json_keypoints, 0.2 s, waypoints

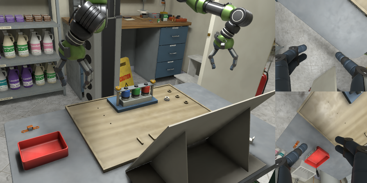R 365 -589 168, 9 -4 -100, 86 50 6, 64, tips 0 -41 145, 12 40 147, -12 40 147. L 667 57 158, 20 3 -98, -96 -20 -20, 67, tips 0 43 146, 12 -41 147, -12 -41 147. Base. Camera 980 -1036 523, -53 71 -45, 78 63 7
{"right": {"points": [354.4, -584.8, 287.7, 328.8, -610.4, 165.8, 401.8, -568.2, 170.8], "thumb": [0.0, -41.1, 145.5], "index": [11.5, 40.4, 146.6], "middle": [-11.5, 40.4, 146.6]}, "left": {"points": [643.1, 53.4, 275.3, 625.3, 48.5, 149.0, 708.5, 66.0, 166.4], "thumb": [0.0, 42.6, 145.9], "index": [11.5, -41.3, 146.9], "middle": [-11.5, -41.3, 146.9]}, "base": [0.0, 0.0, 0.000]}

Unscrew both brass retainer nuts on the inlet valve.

{"right": {"points": [387.4, -546.6, 298.6, 375.0, -568.5, 177.1, 422.1, -526.9, 181.2], "thumb": [0.0, -29.1, 145.5], "index": [11.5, 28.4, 146.6], "middle": [-11.5, 28.4, 146.6]}, "left": {"points": [634.3, -9.5, 287.7, 629.7, -16.5, 163.6, 691.2, 2.1, 177.7], "thumb": [0.0, 30.6, 145.9], "index": [11.5, -29.3, 146.9], "middle": [-11.5, -29.3, 146.9]}}
